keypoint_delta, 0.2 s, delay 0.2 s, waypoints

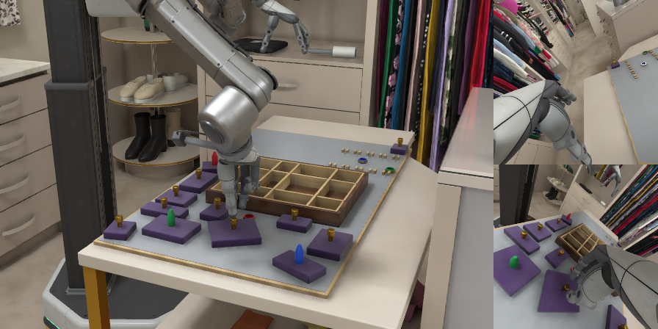R -23 485 1062, 0 100 0, 24 0 97, 22, tips 15 31 135, 25 70 136, 6 69 136, -11 43 71. L 110 321 1820, 0 100 0, -100 0 0, 104, tips 9 10 133, 25 -112 135, 6 -113 135, -11 -113 131. Base. Camera 563, 0 35 94, 100 0 0

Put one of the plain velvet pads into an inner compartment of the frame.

R500499501501501502500501502t500500500i501501500r500500500 L500500501500500499500500499 B500500500
